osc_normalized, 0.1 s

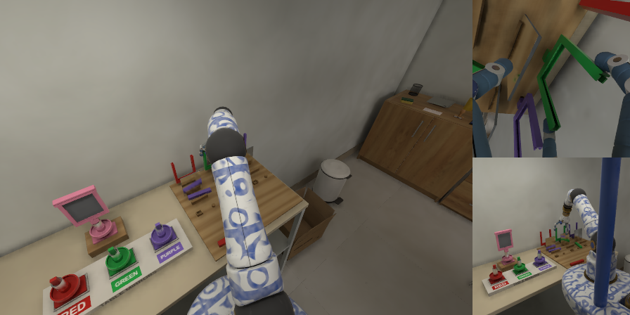R 678 -262 1002, 32 0 -95, 95 -1 32, 110, tips 0 -59 147, 59 29 147, -58 29 147. Base. Camera 9 101 1618, 62 -45 -65, -59 -81 0

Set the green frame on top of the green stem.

[-0.004, 0.004, 0.063, 0.000, 0.000, 0.000, -0.62, 0.000, 0.015, -0.001, 0.000, 0.000, 0.000, -0.002, 0.008, -0.004, 0.000, 0.000, 0.000]
